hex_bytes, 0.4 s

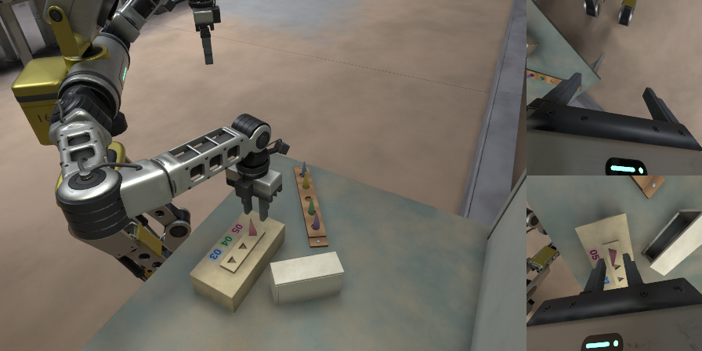R -29 582 551, 1 100 -1, 84 -1 -54, 31. L -165 384 982, 0 100 0, -19 0 98, 110. Base. Camera 728, -1 65 76, 100 2 0

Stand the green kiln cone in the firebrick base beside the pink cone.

BE49508C580C7FDB45B6D800800800800800800000800800800
